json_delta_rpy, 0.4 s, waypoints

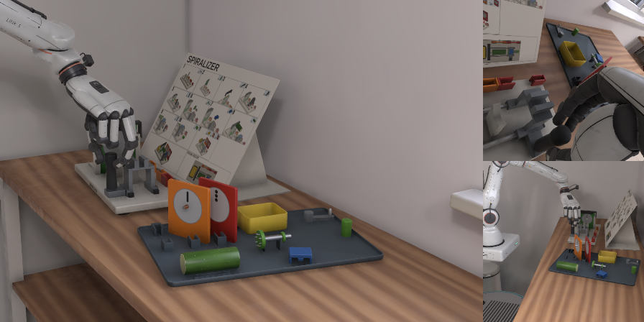R 553 189 936, -2 -1 -100, 65 -76 0, 33, tips 21 39 177, 33 94 178, 9 94 178, -14 57 94, -31 56 84. Base. Camera 74 -1493 1450, 42 86 -29, 90 -43 2

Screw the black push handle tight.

{"arm": {"position": {"x": -1.2, "y": -0.6, "z": 1.3}, "rotation": {"roll": 0.6, "pitch": -0.9, "yaw": 40.0}, "grip": 0.24, "thumb": {"thumb_x": 0.1, "thumb_y": -0.3, "thumb_z": 0.0}, "index": {"index_x": 0.0, "index_y": -0.6, "index_z": 0.1}, "middle": {"middle_x": 0.0, "middle_y": -0.1, "middle_z": -0.2}, "ring": {"ring_x": 0.0, "ring_y": 0.0, "ring_z": -0.8}, "little": {"little_x": 0.2, "little_y": -0.3, "little_z": -0.5}}}
